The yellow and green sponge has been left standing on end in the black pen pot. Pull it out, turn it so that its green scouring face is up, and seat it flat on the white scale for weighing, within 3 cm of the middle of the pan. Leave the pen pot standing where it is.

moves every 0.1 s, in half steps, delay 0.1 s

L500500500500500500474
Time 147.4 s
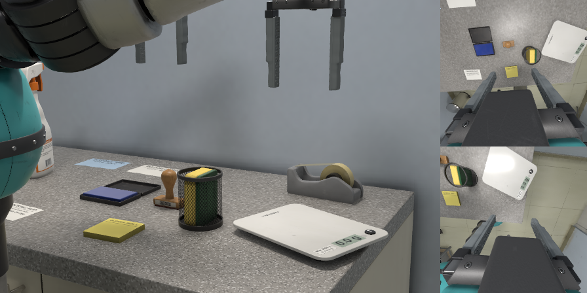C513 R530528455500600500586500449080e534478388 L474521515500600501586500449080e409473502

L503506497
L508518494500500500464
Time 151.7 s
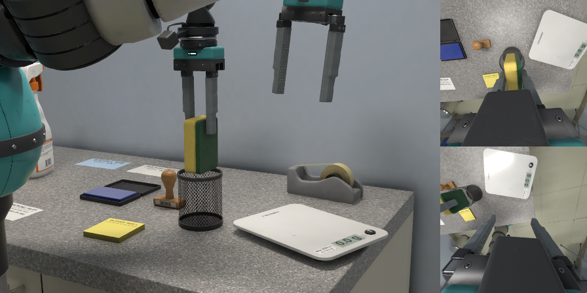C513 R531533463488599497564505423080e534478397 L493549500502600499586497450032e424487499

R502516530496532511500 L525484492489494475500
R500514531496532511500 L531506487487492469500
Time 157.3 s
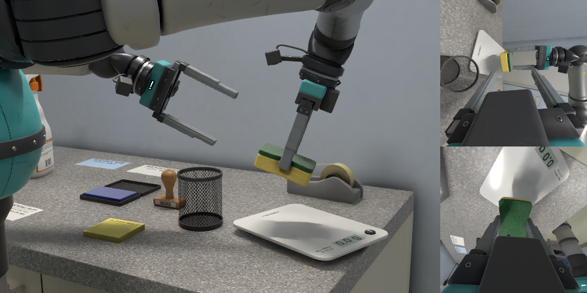C513 R529566488472596508474500403055e531490420 L501543496587542477541409489080e381515509

R523562491491502468500e496514514 L470486507
R520558493492500472500 L488494505
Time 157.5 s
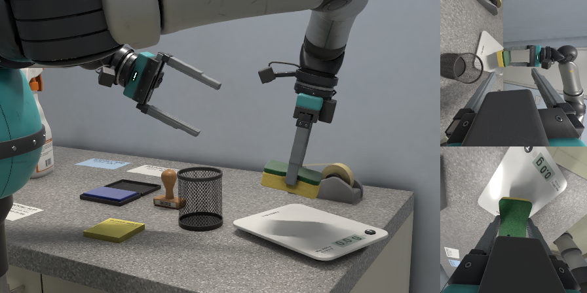C513 R532572487484599504474500404055e531491422 L495540498587542477541409489080e375514509

R515550496495500478500 L497498500
R509542498497500487500e498524504
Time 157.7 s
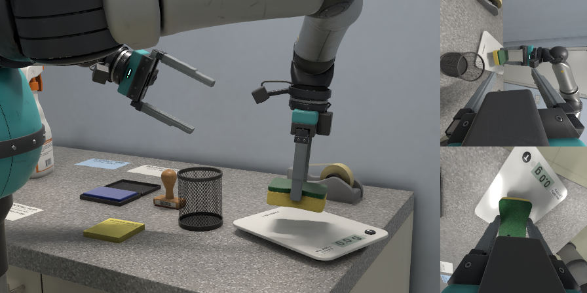C513 R534579487494600501474500404055e530493424 L494539498587542476541409489080e373514508

R503534497e501528502
R503526497e501522502
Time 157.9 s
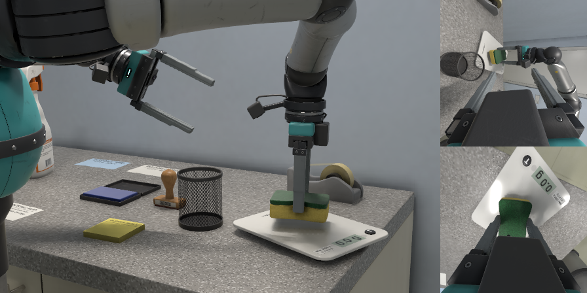C513 R535583486499600500474500403055e530495425 L493539498587542476541409489080e373514508

R501516502
R500508503
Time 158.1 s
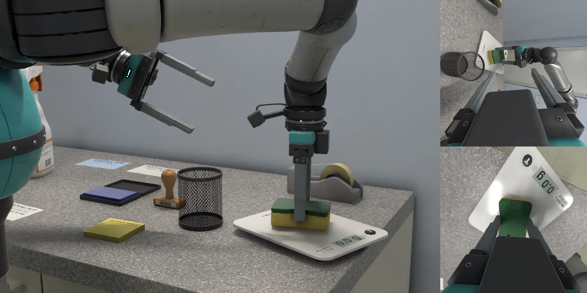C513 R535586486500600500474500403055e530497425 L493539498587543476541409489080e373514508

L500502500
hold
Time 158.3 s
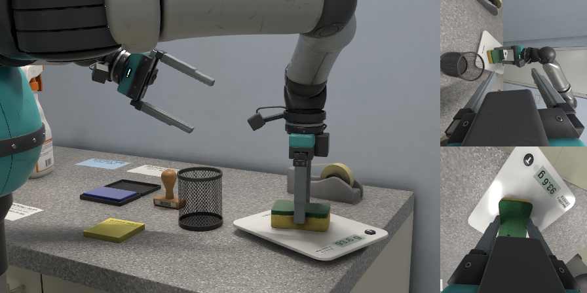C513 R535587486500600500474500403055e530498426 L493539498587542476541409489080e373513508

hold
R500500500500500500525
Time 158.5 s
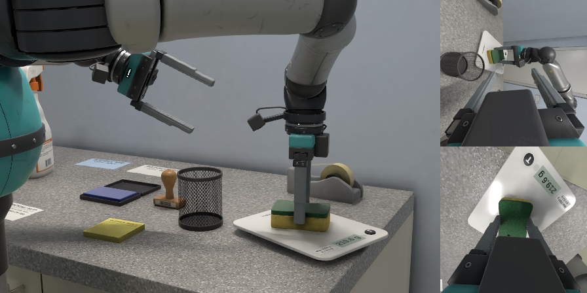C513 R535587486500600500474500403055e530498426 L493539498587542476541409489080e373514508

hold
hold
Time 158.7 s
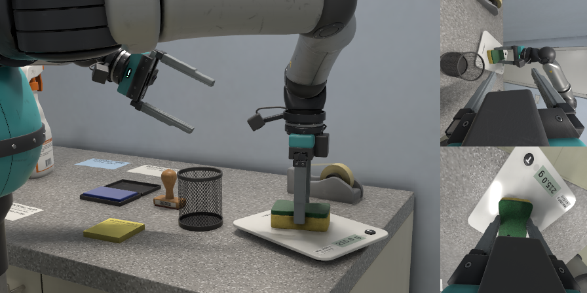C513 R535587486500600500474500403056e530498426 L493539498587542476541409489080e373514508

R500502500
hold
